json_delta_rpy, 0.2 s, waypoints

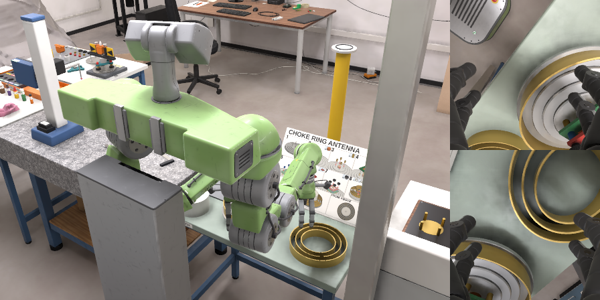R 570 -110 102, 1 0 -100, -79 -62 -1, 111, tips 18 -64 146, 18 64 147, -18 63 147, -18 -64 147. L 410 93 101, 0 1 -100, 78 62 1, 112, tips 19 64 147, 18 -64 147, -18 -64 147, -18 64 147. Base. Camera -641 -668 1139, 69 52 -50, 59 -81 -2

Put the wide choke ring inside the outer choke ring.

{"right": {"position": {"x": -8.4, "y": -49.5, "z": -0.7}, "rotation": {"roll": -0.3, "pitch": 0.5, "yaw": 0.0}, "grip": 0.89, "thumb": {"thumb_x": 0.0, "thumb_y": 0.7, "thumb_z": 0.0}, "index": {"index_x": 0.0, "index_y": 0.3, "index_z": -0.1}, "middle": {"middle_x": 0.0, "middle_y": 0.1, "middle_z": -0.1}, "ring": {"ring_x": 0.0, "ring_y": 0.5, "ring_z": -0.1}}, "left": {"position": {"x": -1.7, "y": -57.2, "z": 0.7}, "rotation": {"roll": -0.6, "pitch": 0.3, "yaw": 0.0}, "thumb": {"thumb_x": 0.0, "thumb_y": 0.1, "thumb_z": 0.0}, "index": {"index_x": 0.0, "index_y": -0.3, "index_z": -0.1}, "middle": {"middle_x": 0.0, "middle_y": 0.1, "middle_z": -0.1}, "ring": {"ring_x": 0.0, "ring_y": -0.7, "ring_z": 0.5}}}
